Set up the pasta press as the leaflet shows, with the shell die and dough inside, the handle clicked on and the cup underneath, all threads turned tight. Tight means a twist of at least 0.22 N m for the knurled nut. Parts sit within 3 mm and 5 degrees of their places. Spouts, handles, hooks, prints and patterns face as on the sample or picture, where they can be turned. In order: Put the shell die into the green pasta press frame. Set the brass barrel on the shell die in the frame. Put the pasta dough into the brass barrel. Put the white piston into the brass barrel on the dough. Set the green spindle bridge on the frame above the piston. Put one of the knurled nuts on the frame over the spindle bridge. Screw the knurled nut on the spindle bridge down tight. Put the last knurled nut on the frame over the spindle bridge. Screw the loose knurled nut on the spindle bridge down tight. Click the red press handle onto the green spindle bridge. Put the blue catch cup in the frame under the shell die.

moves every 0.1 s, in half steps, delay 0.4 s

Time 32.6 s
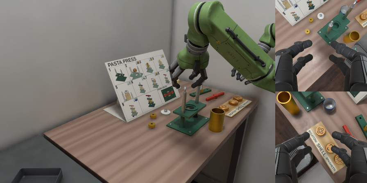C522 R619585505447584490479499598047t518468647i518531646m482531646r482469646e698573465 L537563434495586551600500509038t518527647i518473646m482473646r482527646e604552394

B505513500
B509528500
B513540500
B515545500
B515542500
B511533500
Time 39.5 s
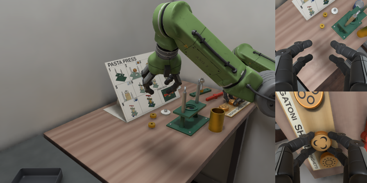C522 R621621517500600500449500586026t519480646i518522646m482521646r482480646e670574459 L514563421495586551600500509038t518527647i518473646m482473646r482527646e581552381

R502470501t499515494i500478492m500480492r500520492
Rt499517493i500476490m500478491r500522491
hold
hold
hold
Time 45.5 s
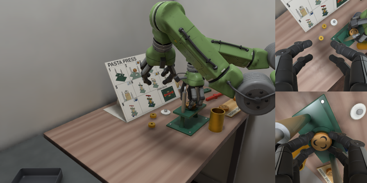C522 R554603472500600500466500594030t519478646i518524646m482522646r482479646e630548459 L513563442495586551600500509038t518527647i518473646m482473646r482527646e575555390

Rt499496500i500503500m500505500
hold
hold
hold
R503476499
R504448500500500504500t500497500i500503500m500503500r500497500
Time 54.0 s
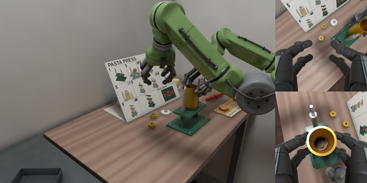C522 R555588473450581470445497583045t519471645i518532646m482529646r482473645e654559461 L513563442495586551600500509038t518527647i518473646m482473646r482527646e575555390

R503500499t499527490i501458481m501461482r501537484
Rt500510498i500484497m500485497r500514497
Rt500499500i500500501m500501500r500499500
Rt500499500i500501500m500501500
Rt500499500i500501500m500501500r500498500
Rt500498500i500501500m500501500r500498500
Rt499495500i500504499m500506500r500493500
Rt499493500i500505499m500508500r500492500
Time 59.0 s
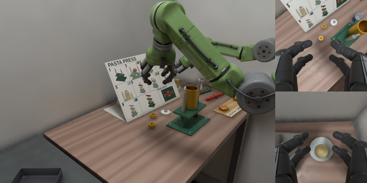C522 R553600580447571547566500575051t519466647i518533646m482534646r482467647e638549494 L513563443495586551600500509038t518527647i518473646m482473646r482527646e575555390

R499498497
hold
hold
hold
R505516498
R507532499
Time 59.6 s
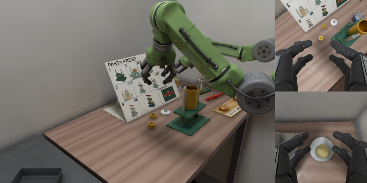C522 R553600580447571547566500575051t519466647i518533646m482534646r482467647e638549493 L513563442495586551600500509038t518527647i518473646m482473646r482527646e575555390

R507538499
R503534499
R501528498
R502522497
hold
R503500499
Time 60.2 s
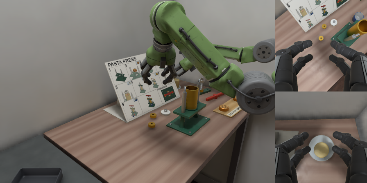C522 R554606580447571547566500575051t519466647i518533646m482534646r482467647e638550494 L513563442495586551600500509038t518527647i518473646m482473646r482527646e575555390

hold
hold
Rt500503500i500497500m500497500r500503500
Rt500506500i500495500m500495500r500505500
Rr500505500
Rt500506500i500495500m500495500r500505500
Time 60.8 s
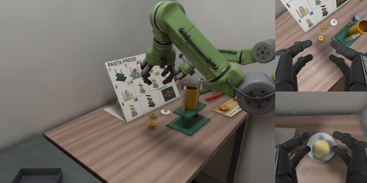C522 R554611580447571547566500575051t519466647i518533646m482534646r482467647e638551494 L513563442495586551600500509038t518527647i518473646m482473646r482527646e575555390

Rt500505500i500495500m500495500r500505500
Rt500502500i500499500m500499500r500501500
Rt500503499i500496499m500494499r500506499
Rt500503498i500495498r500507498
Rt500505499i500493499m500491499r500509498
R501490498t500504499m500492498
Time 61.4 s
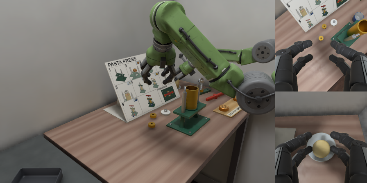C522 R554611580447571547566500575037t519474647i518527646m482528647r482472647e638551494 L513563442495586551600500509038t518527647i518473646m482473646r482527646e575555390

R501478498
R501464498t500496501i500504501m500497500r500503500
R503454499m500497500
R504456498
R503462499m500496499r500504499
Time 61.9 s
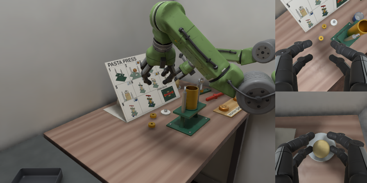C522 R554610580447571547566500575024t519480645i518520645m482527647r482473647e638551494 L513563443495586551600500509038t518527647i518473646m482473646r482527646e575555390

R503480499m500495499r500505499
hold
Rm500494499r500506499
hold
Rm500494499r500506499
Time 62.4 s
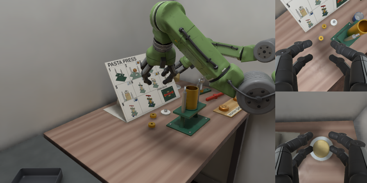C522 R554600580447571547566500575032t519476646i518524646m482527647r482473647e639550493 L514563442495586551600500509038t518527647i518473646m482473646r482527646e575555390

R502496497
Rm500494498r500507498
Rm500493498
hold
R504494498
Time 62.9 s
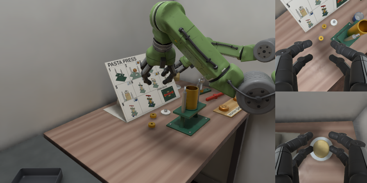C522 R554600580447571547566500575032t519476646i518524646m482526647r482474647e639549493 L513563443495586551600500509038t518527647i518473646m482473646r482527646e575555390

R508480486499494502500r500507498
R515466474499486502500
R525462457500476500500m500493498
R530458439500470500500r500507498
R526456423500470500500m500492498e533526466 Le497498501
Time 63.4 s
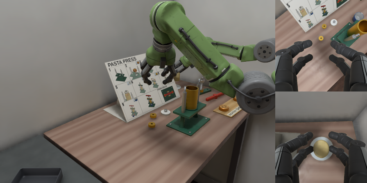C522 R554599580447571546566500575032t519476646i518524646m482526647r482475647e639549493 L513563443495586551600500509038t518527647i518473646m482473646r482527646e575555390

R514454411500472500500
R499456405498478499500
R490456405498484499500r500508498
R486458403498488499500
R486458403499488502500
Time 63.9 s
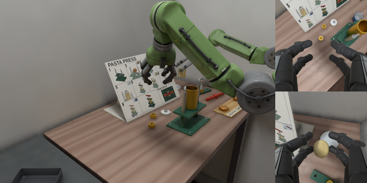C522 R559588564437570533546500589032t519476646i518524646m482525647r482475647e648555486 L514563442495586551600500509038t518527647i518473646m482473646r482527646e575555390

R486458403499488502500
R488458404498488499500
R488456404498488499500
R485458404498488499500
R485460404498488499500
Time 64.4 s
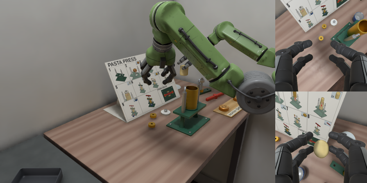C522 R556576537433570524534500594032t519476646i518524646m482525647r482475646e652557474 L513563442495586551600500509038t518527647i518473646m482473646r482527646e575555390

R489460402500486500500
R493466399499482502500
R498476398497480501500
R502488395498478499500m500492499r500508499
R505496397500474500500
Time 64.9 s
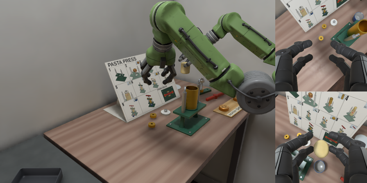C522 R552565511431571517524500597032t519476646i518524646m482525646r482475646e654556465 L513563442495586551600500509038t518527647i518473646m482473646r482527646e575555390

R508504401500474500500
R506514412498476499500m500492498
R505524443498484499500
R505530475
R504520493499496502500r500508497
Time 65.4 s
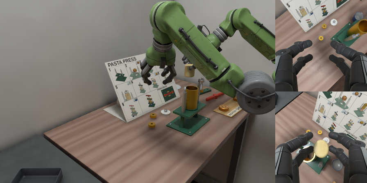C522 R551561483429570503504499600032t519476646i518524646m482525647r482475647e657555458 L513563442495586551600500509038t518527647i518473646m482473646r482527646e575555390

R503506499499498502500
hold
Rm500492497
hold
hold
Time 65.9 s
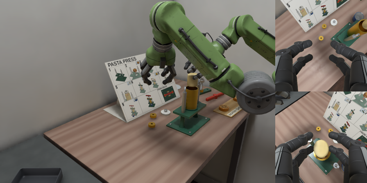C522 R551566472429570495494500600032t519476646i518524646m482524647r482476647e662558455 L513563442495586551600500509038t518527647i518473646m482473646r482527646e575555390

Rm500493498
R503498502
Rr500507498
R504498500
hold
hold
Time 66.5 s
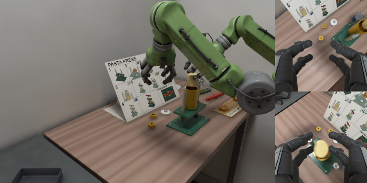C522 R551567472429570495494500600032t519476646i518524646m482524646r482476647e662558455 L513563442495586551600500509038t518527647i518473646m482473646r482527646e575555390

R501510498
R499524497501500498500
R501532498
R503532499m500494498
R504530500
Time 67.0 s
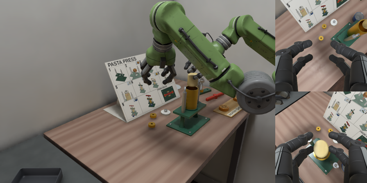C522 R552567472429570495494500600032t519476646i518524646m482524646r482476647e662558455 L513563442495586551600500509038t518527647i518473646m482473646r482527646e575555390

R504528500
R503516499
hold
hold
Rm500493499
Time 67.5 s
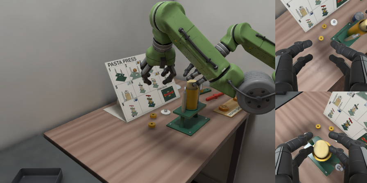C522 R551575472430571496494500600032t519476646i518524646m482524646r482476647e664560454 L513563442495586551600500509038t518527647i518473646m482473646r482527646e575555390

Rt500497500i500504500m500497499r500504498
Rt500493500i500507500m500501499r500499498
Rm500503499r500498499
Rm500503499r500497499
Rm500504500r500496500
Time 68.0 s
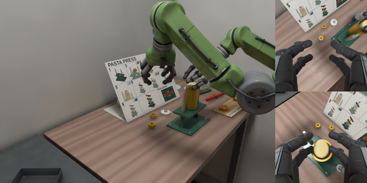C522 R551577472430571496494500600032t519476646i518524646m482524646r482476647e664561454 L513563442495586551600500509038t518527647i518473646m482473646r482527646e575555390

Rm500504501r500495501
hold
hold
R503480502t500494500i500506500m500507500r500493500
R503462502500496500500t500491500i500510500m500510500r500490500
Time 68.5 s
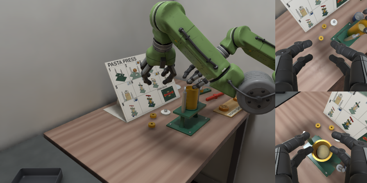C522 R551577472430571496494500600046t519469646i518531646m482528645r482473645e664561454 L513563442495586551600500509038t518527647i518473646m482473646r482527646e575555390

R506466501500484500500
R508478502500474500500
R509492505500468500500
R510500506498466499500
R510502506497466501500
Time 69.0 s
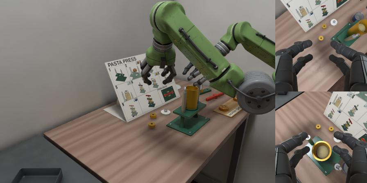C522 R551572472430571494491500600059t519462647i518537646m482537646r482463646e663560454 L513563442495586551600500509038t518527647i518473646m482473646r482527646e575555390

R509504505499468502500
R510516503500470500500
R508528502500472500500
R506540501500480500500
R504548500500488500500
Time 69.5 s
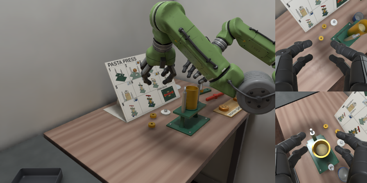C522 R553571473435571472461501592064t519460646i518540646m482540646r482460646e659557459 L513563442495586551600500509038t518527647i518473646m482473646r482527646e575555390

R504546500
R504542500
R503540499
R503534499
R503518499
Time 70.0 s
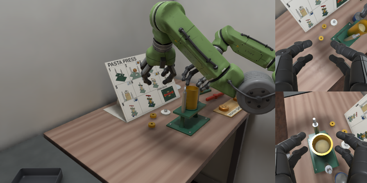C522 R555581473441571460444501583064t519460646i518540646m482540646r482460646e656558462 L513563442495586551600500509038t518527647i518473646m482473646r482527646e575555390

hold
hold
Rt500503500i500497500m500497500r500503500
Rt500505500i500495500m500495500r500505500
Rt500505500
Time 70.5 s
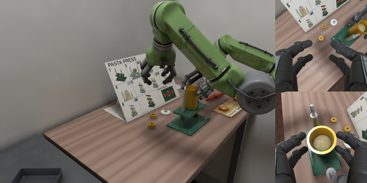C522 R555590473441571460445501583064t519460646i518540646m482540646r482460646e658561461 L513563442495586551600500509038t518527647i518473646m482473646r482527646e575555390

Rt500505500i500495500m500495500r500505500
Rt500505500i500495500m500495500r500505500
Rt500505500i500495500m500495500
Rt499500500i500501500m500495500r500504500
Rm500501500r500504500
Ri500501500m500501500r500504500
Rt500508499i500489499m500489498r500509499
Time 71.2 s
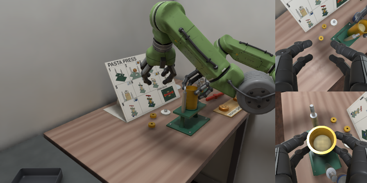C522 R555589473441571461445501583052t519467647i518535646m482534646r482467646e658561461 L513563442495586551600500509038t518527647i518473646m482473646r482527646e575555390

Rt501523493i500467490m500467489r500530490
Rt501536485i500451477m500451476r500546476
Rt500538482i500448473m500448472r500550472
R501498498
R500498496t499537483m500451474r500548474
hold
R500500500t499528489i500459483m500460483r500538483
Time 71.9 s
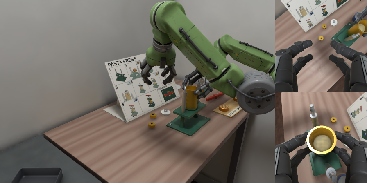C522 R555590473441571461445501583047t519469646i518532646m482530646r482471646e658561461 L513563442495586551600500509038t518527647i518473646m482473646r482527646e575555390

Rt500510498i500485497m500485497r500514497
Rt500499500i500500501m500500501r500500501
Rt500499500i500501500m500501500r500499500
R502500501t500499500i500501500m500502500r500499500
Rt500500499i500502499r500499499
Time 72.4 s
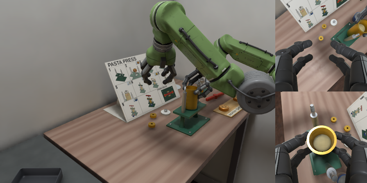C522 R555589473442571461445501583047t519470646i518533646m482530646r482472645e658561461 L514563442495586551600500509038t518527647i518473646m482473646r482527646e575555390

Rt500496500i500505500m500505500r500494500
Rt499495500m500505500r500492501
Ri500503500m500505500r500492501
Rt499498500i500501500r500497501
Ri500499500
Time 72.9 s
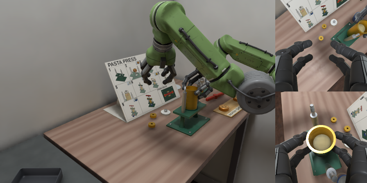C522 R555590473441571461445501583054t520466646i518535646m482533646r482469645e658561461 L513563442495586551600500509038t518527647i518473646m482473646r482527646e575555390

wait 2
R503480499
R503462499
R502452501
R497450505t500503500i500497500m500497500r500503500
R486448517500502500500t500508500i500492500m500492500r500508500
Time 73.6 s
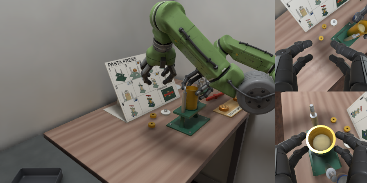C522 R555590473441571461445501583061t518461646i518538646m482538646r482462647e658561461 L513563442495586551600500509038t518527647i518473646m482473646r482527646e575555390

R470452533501506498500t500512500i500488500m500488500r500512500
R447468553501510498500t500512500i500488500m500489500r500512500
R429490563501514498500t500511500i500489500m500489500r500511500
R422518552502518497500t500509498i500486496m500487497r500514496
R425544535504522498500t500501500i500499500m500500501r500502500
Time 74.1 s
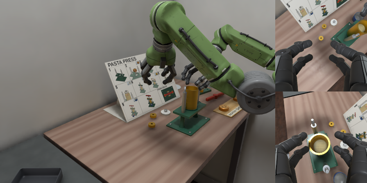C522 R553577475441571461445500584055t518464646i518536647m482535646r482464647e655556463 L513563442495586551600500509038t518527647i518473646m482473646r482527646e575555390

R443572527504522498500t500501500i500497500m500498500r500503500
R465592521503518499500t500513496i500482494m500482494r500518494
R480600519504514500500t500500501i500500501m500499501r500499501
R490600517504510500500
R499582511502506501500
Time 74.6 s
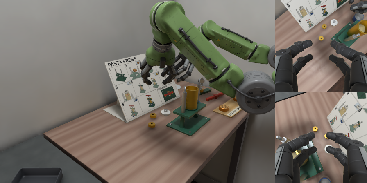C522 R534578489439573470457501590022t518480645i518518645m482519645r482482645e639550471 L513563443495586551600500509038t518527647i518473646m482473646r482527646e575555390

R502560504t500498501
R504532500m500502500
R504508498i500501500
hold
hold
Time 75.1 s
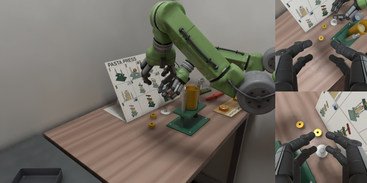C522 R528603494437574478467501595023t518480647i518519646m482519647r482481646e636555472 L513563442495586551600500509038t518527647i518473646m482473646r482527646e575555390

R503518499
R503534499
R504538500
R504534500
R504532500
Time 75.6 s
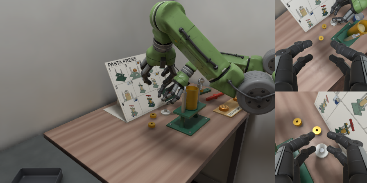C522 R528607494436574478468500595025t518480647i518520647m482521647r482479647e636556472 L513563442495586551600500509038t518527647i518473646m482473646r482527646e575555390

R503522499
R503510499
hold
hold
hold
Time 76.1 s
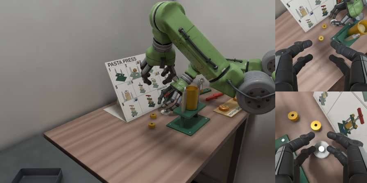C522 R528617494437574478468500595025t518480647i518521647m482521647r482479647e636558472 L513563442495586551600500509038t518527647i518473646m482473646r482527646e575555390

R503502499
hold
R503502499
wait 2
Rt500506500i500495500m500495500r500505500
hold
Rt500506500i500495500m500495500r500505500
Rt500504500i500495500m500495500r500506500
Rt500503499i500496499m500496499r500504499
Rt500506497i500492497m500491497r500509497
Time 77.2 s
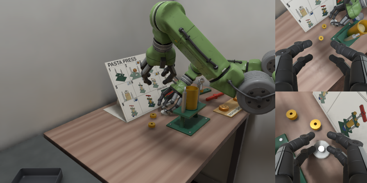C522 R528618494436574478468500595023t518481647i518520647m482520647r482480647e636558472 L513563442495586551600500509038t518527647i518473646m482473646r482527646e575555390

R503498499t500500499i500499500m500497500r500503500
R503490499t500498501m500497500
R503474499m500497500r500503500
R503458499t500499501m500496499
R503452499m500495499r500504499
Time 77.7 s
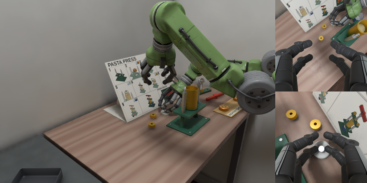C522 R528618494436574478468500595007t518489646i518512646m482515646r482486646e635558472 L513563442495586551600500509038t518527647i518473646m482473646r482527646e575555390

R503458499r500505499
R500470500m500495499
R500486500r500506498
Rm500494498
Rr500506497
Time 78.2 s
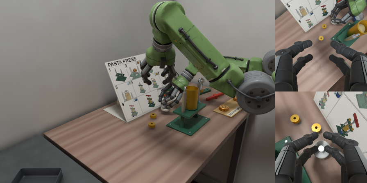C522 R528611494436574479468500595009t518487647i518512646m482515647r482485648e637557471 L513563442495586551600500509038t518527647i518473646m482473646r482527646e575555390

Rr500506497
Rm500493497r500507497
hold
R503496499m500492497
hold
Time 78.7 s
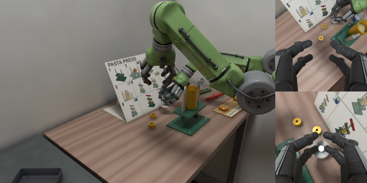C522 R528608494437574478468500595009t518488647i518512646m482514648r482486647e636556471 L513563442495586551600500509038t518527647i518473646m482473646r482527646e575555390

Rr500508497
Rm500492497
Rm500491497
R503494502r500509497
R503476499500502500500m500491496
